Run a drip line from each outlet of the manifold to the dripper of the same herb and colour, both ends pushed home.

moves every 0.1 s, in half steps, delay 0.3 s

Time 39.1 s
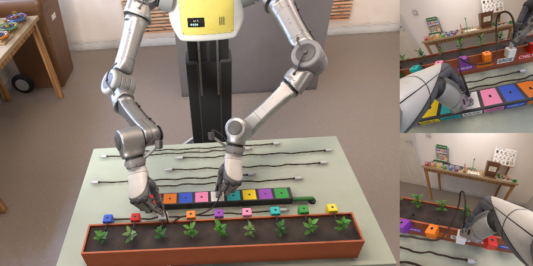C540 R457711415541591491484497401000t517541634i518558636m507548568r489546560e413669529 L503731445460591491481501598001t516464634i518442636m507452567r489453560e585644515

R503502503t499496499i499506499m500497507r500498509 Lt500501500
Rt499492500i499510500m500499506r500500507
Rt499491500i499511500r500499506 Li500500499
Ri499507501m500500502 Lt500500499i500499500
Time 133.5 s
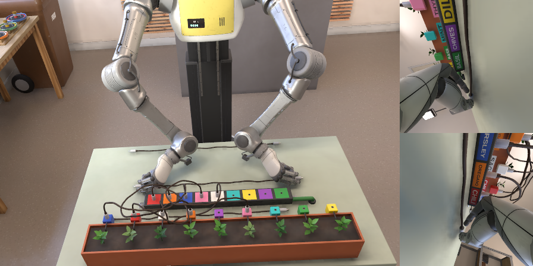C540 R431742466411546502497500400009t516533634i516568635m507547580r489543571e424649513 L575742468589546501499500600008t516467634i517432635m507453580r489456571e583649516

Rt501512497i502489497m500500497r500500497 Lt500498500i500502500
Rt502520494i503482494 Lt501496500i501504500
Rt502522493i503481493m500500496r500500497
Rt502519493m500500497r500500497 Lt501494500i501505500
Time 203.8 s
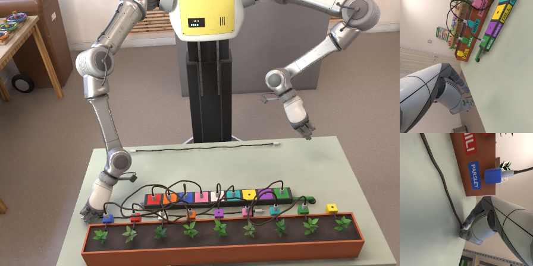C540 R388741432429571499501500400001t516538634i517561635m507548568r489547560e403639516 L588711495558582501498500600008t516467634i517432636m507452580r489456571e626613532

Ri500500499
Rt500499500i500501500
Rt500499500
Rt500498500i500501500
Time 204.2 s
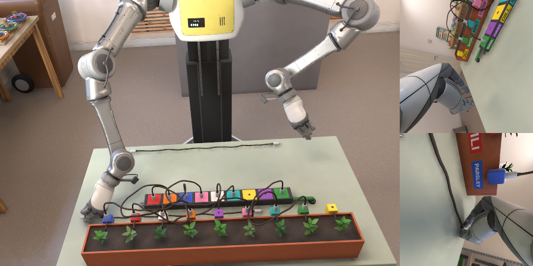C540 R388741433427569499501499400002t516537635i517562636m507548568r489547560e403640516 L588711495558582501498500600008t516467634i517432636m507452580r489456571e626613532

Rt499494500i500505500m500500501
Rt499493500i499507500m500499505r500498505
Rt499493500i499507500m500499504r500497507
Rt499493501i499507501m500499508r500497507
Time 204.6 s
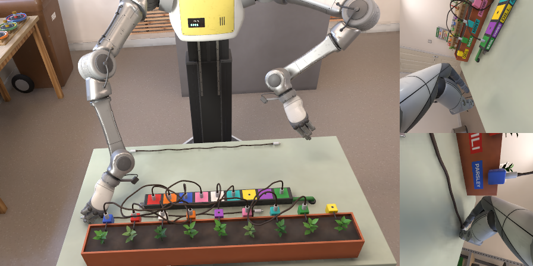C540 R388741433427569499501500400003t516537634i517563635m507548568r489547560e403641516 L588711495558582501498500600008t516467634i517432636m507452580r489456571e626613532

R500504506i499507501r500499506
R499500504t500499501i500503501m500500506r500500504e497510503
R500486503t500505499i500497499m500500502r500500501e487500505
R504462501t501511497i501491498m500500498r500500497e480484501
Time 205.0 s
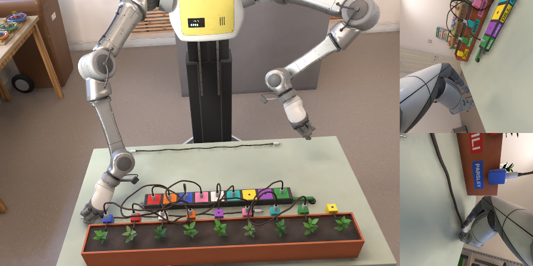C540 R388741433427569499501500400009t515532634i516568635m507547577r489543569e403640516 L588711495558582501498500600008t516467634i517432636m507452580r489456571e626613532

R508440500t501511497i502490497m500500496e479462497
R510430501t500507498i501493498r500500497e483450492
R509442502t499493502i499507502m500500504r500500504
R504470501i498508503m500500502r500500504
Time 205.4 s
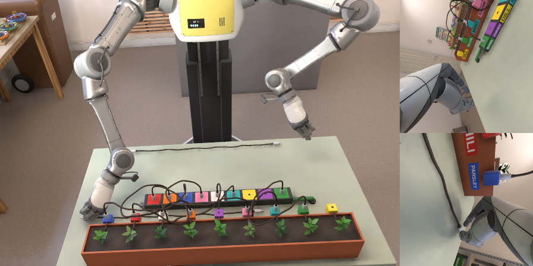C540 R389735433428569499502500400000t517540632i518562633m507547576r489543568e399636517 L587711494558582501498500600008t516467634i517432636m507452580r489456571e626613532

Ri499507502m500500502
R499500501m500500502
hold
R499508501500502508500
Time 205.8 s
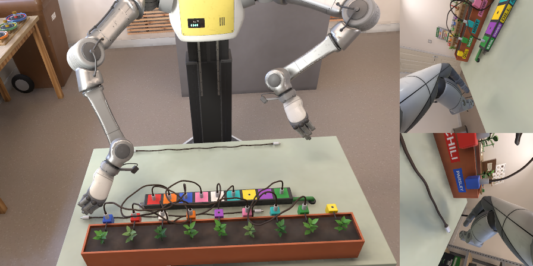C540 R391728433428569499502500400007t516534634i517567635m507547578r489543571e396630516 L588711495558582501498500600008t516467634i517432636m507452580r489456571e626613532

R497528500500502524500
R499546499500502535500e568594500
R499552499499504540500
R499548501499504531500
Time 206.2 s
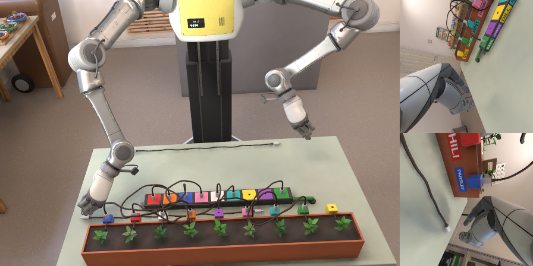C540 R390730432423564500501500400008t516533634i517568635m507547580r489543571e400634515 L588711495558582501498500600008t516467634i517432636m507452580r489456571e626613532

R500538503
R500526503
R500520503499498501500
R500516503e519536515
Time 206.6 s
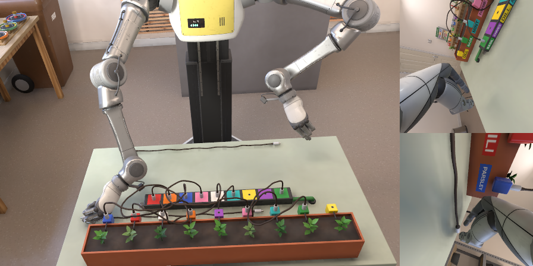C540 R389740432412547502498500400008t516533634i517568635m507547580r489543571e413652517 L588711494558582501498500600008t516467634i517432636m507452580r489456571e626613532

Re512530514
R499508504i500501501
R499508504501500499500t500503501i500499501
Rt500504500i500497500
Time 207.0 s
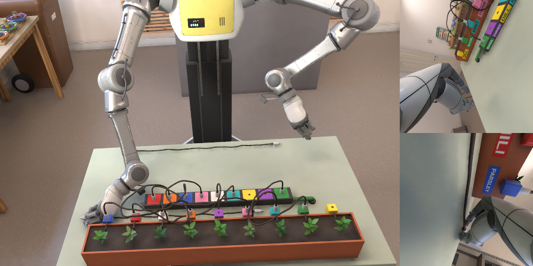C540 R389742432411546501499499400008t516533634i517568635m507547580r489543571e416657519 L588711495558582501498500600008t516467634i517432636m507452580r489456571e626613532

Rt501505500i501496500
Rt501507500i501494500
hold
Rt502509499i501493499
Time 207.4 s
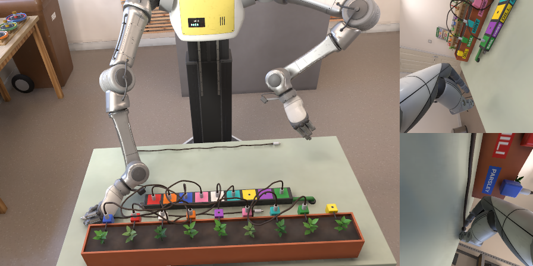C540 R389742431411546501499500400007t516533635i516567636m507547580r489543571e416658520 L588711495558582501498500600008t516467634i517432636m507452580r489456571e626613532

Rt502511499i501491499
hold
Rt502511498i501491499
Rt502514495i502489496m500500499r500500499
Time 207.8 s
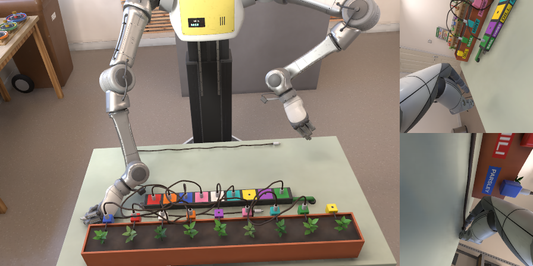C540 R389742431411546501499500400003t516536636i517564637m507547580r489543571e416658520 L588711495558582501498500600008t516467634i517432636m507452580r489456571e626613532

Rt503522492i504481492m500500497r500500497
Rt504529489i505476489m500500496
Rt503527490r500500497
Rt503526490m500500497r500500497
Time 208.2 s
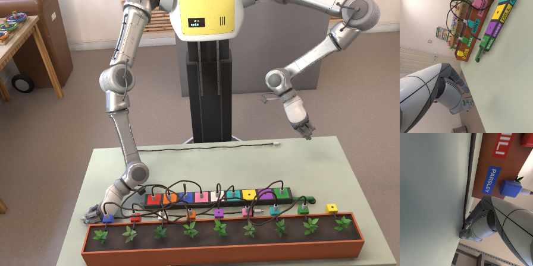C540 R389742431411546501499500400000t516538636i517562637m507547579r489543570e416658520 L588711495558582501498500600008t516467634i517432636m507452580r489456571e626613532

Rt503526490m500500497r500500497
Rt503526490m500500497r500500497
Rt503526490m500500497r500501497
R496502507t504533486i506469485m500500497r500501497
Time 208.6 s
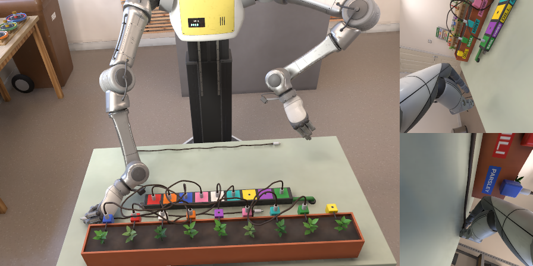C540 R389742431411546501499500400000t516539635i517562636m507547575r489544566e416658520 L588711495558582501498500600008t516467634i517432636m507452580r489456571e626613532

R493486507500498497500t504534485i507467484m500500497
R489458509t504534485i507467483m500500497r500501498
R488424508499496499500t504534484m500501497
R490402508500498497500t504534484r499501499
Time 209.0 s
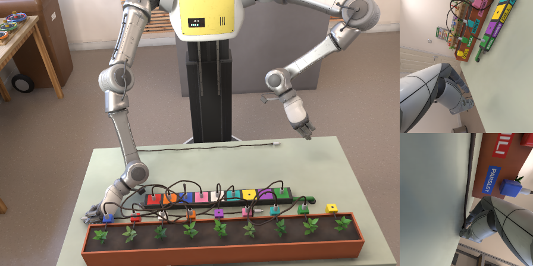C540 R389742432411546501499500400000t517539635i517561636m507547571r489544562e414656519 L588711495558582501498500600008t516467634i517432636m507452580r489456571e626613532

R495390506500498494500t504534484m500501499r499501499e440404489
R499382504501500493500t504534485e446402491
R500378503501502493500t504534485e453402498
R501378501500502492500t504534485e459406503
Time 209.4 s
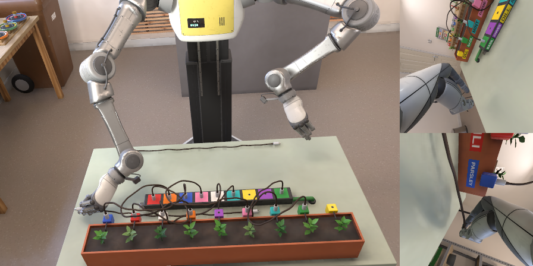C540 R387724433412548498502500400000t517539635i517562636m507548568r489546561e400638517 L588711495558582501498500600008t516467634i517432636m507452580r489456571e626613532

R503376500500502492500t504534485
R504376501500500492500t504534485
R504376501502500491500t504534485
R503376503502502491500t504534485e475420515 Le497502497
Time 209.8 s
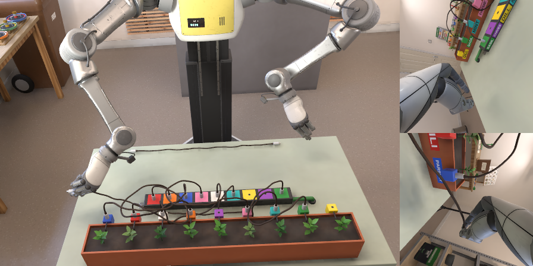C540 R388700433415553498502500400000t517539635i517561636m507548568r488546560e389618518 L588711495558582501498500600008t516467634i517432636m507452580r489456571e626613532

R503376503500502492500t504534485e482420516
R506376503501502493500t504534485
R506378503504502493500t504534485
R504378501508502491500t504534485
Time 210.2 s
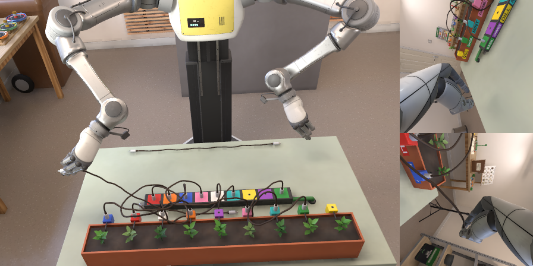C540 R389676433419558498502500400000t517539635i517561636m507548568r488546560e383601522 L588711495558582501498500600008t516467634i517432636m507452580r489456571e626613532

R504378501511502491500t504534485e501432514
R506378500514500491500t503531487i506470485e509430511
R506378500514500491500t504534485i507467483
R504382501512502492500t504534485
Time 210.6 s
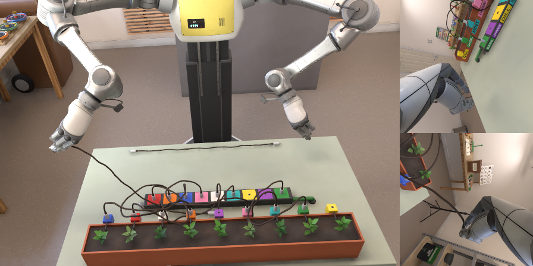C540 R390651433422563502501505400000t517539635i517561636m507548568r488546560e380587527 L588711495558582501498500600008t516467634i517432636m507452580r489456571e626613532

R499382501512502492500t504534485
R490394505511502494500t504534485e516456506
R478406507t504534485e510460509
R468418514504500498500t504534485
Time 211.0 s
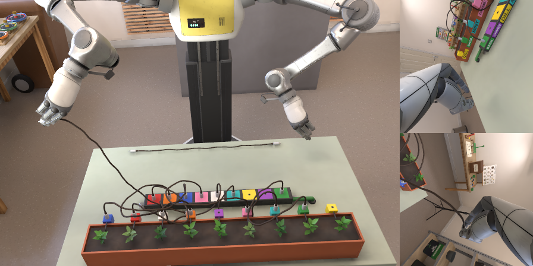C540 R390627433426567508501514401000t517539635i517561636m507548568r488546560e382575530 L588711495558582501498500600008t516467634i517432636m507452580r489456571e626613532

R461430524503498500500t502527489i505474488m500501499r500501500
R465446544504494501500t501518494i503482493r500501499
R478466569509488502500t501517494
R489484593514482502500t501519493i504480492
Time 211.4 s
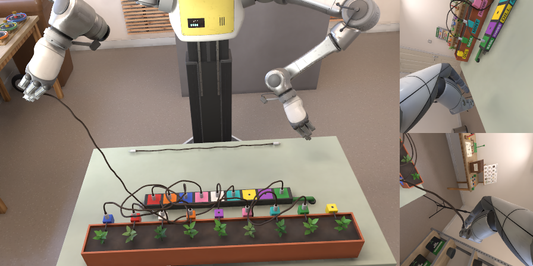C540 R385610435428568511502518402000t517539635i517561636m507549568r488546560e380568534 L588711495558582501498500600008t516467634i517432636m507452580r489456571e626613532

R494496611517478502500t501522492i504477491r500500501e447490576
R504504614517478502500t502526491i504474489e451494577
R519504610514480502500t503528489i502471487e461498567
R541504594513482501500t503531487i501469484e477496546
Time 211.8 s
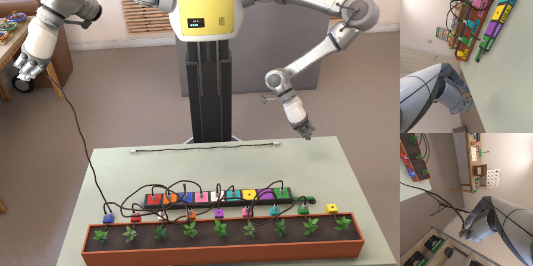C540 R381606452425566507513526404000t517539635i521562637m507549567r488547560e370566549 L588711495558582501498500600008t516467634i517432636m507452580r489456571e626613532

R569504576510484501500t504534485i504466482
R593502558506488500500t504534485
R607500549503490500500t504534485i506467483
R615498540501492499500t504534485
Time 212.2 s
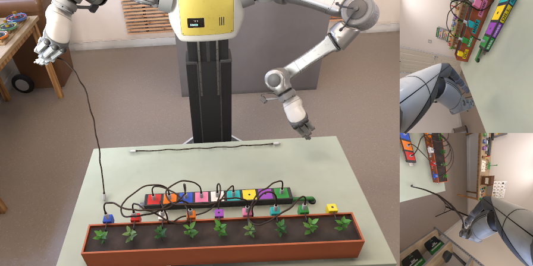C540 R389606471424564501526533409000t517539635i518561636m507549567r488547560e364565560 L587711495558582501498500600008t516467634i517432636m507452580r489456571e626613532

R616498530501494499500t504534485e549468450
R618496522t504534485e562462438
R619494512501498499500t504534485e573464432
R621494504t504534485e580468430
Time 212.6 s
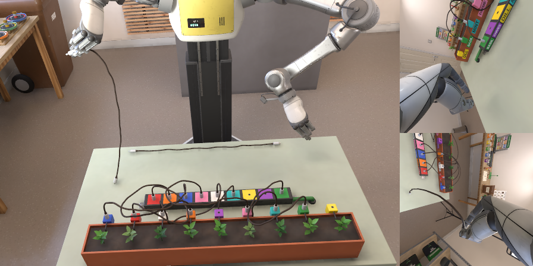C540 R411606479424564497532534412000t517539635i517561636m507549567r488547560e369560554 L588711495558582501498500600008t516467634i517432636m507452580r489456571e626613532

R619494503t504534485e589468432
R618492505t503527490i505474488r500500499e593470436
R616492506t502518494i503482493e598474443
R614490506t502517494e600478450
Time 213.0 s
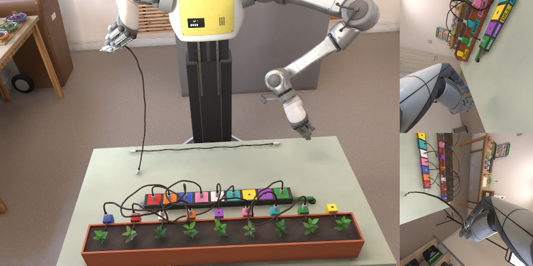C540 R435606480424565497533534412000t517539635i517561636m507549567r488547560e385553541 L588711495558582501498500600008t516467634i517432636m507452580r489456571e626613532

R612488505t502518494e601480454
R611486504t502518494e602482460
R609486505t502518494e602486466
R606486505t502518494e602490474
